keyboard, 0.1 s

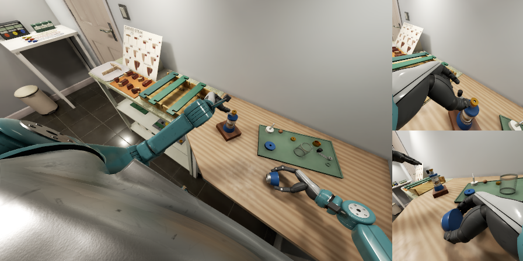R 341 574 163, -82 54 18, 21 0 98, 54, tips 16 10 124, 21 79 125, 4 80 125. L 125 401 432, 74 61 27, 34 0 -94, 30, tips 15 -16 124, 15 -78 126, 6 -44 74. Base. Head 30 54. Camera 606, 0 81 59, 100 0 0

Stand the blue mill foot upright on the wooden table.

R> s1 x14 thumb 0 -10 1 index 0 6 1 middle 0 3 1
